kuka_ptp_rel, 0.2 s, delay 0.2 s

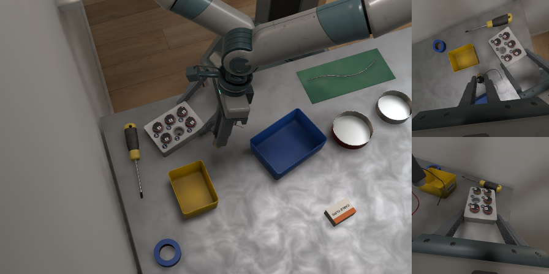R joints 89 -6 -120 99 -133 99 139, 627 39 824, 72 -33 -62, -42 -91 0, 93. L joints 114 27 -125 97 -83 57 16, 692 157 933, 24 -3 -97, -73 -66 -16, 23. Torso joints 660. Camera 1130 403 1913, -38 -25 -89, -51 86 -2

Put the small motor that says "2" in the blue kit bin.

R: PTP_REL {A1 0.03, A2 0.06, A3 0.02, A4 0.07, A5 0.00, A6 0.00, A7 0.01}
R: GRIP(83.4)
L: PTP_REL {A1 0.20, A2 6.26, A3 0.23, A4 6.47, A5 -6.78, A6 -1.59, A7 -3.93}
L: GRIP(0.0)
